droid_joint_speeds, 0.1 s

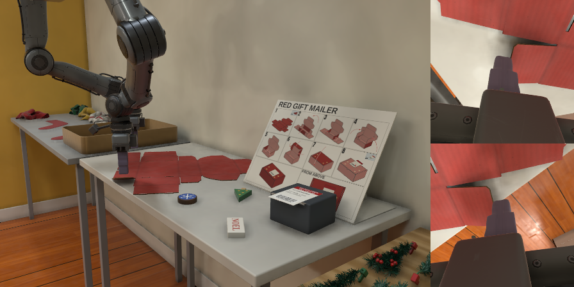R joints 14 32 -80 95 -40 -59 146, 175 -106 55, 0 0 -100, -48 -88 0, 0. L joints -6 9 -8 81 -24 -72 4, 359 228 54, 0 0 -100, -47 -88 0, 0. Torso joints 753. Base. Camera -269 -1239 392, 57 80 -21, 82 -58 0

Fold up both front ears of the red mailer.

[0.05, -0.15, -0.21, -0.45, 0.37, 0.26, -0.23, 1.00, 0.16, 0.03, -0.23, -0.49, 0.21, 0.36, -0.03, 1.00, 0.001, 0.000, 0.000, 0.00]
